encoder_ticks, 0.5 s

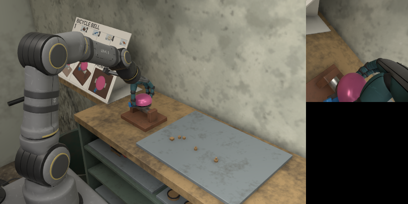R joints -21 8 -1 110 -18 27 28, 500 150 88, -1 1 -100, 99 10 -1, 64, tips 12 2 104, 17 78 105, 3 80 105. Torso joints 478. Base. Camera -153 -652 634, 58 66 -48, 74 -67 -3
1810,2137,2038,3304,1846,2355,2365,64,12,2,104,17,78,105,3,80,105,478,0,0,2048

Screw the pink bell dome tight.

2233,2240,2361,3191,2367,2520,1316,73,12,-4,104,18,82,106,3,82,105,478,0,0,2048
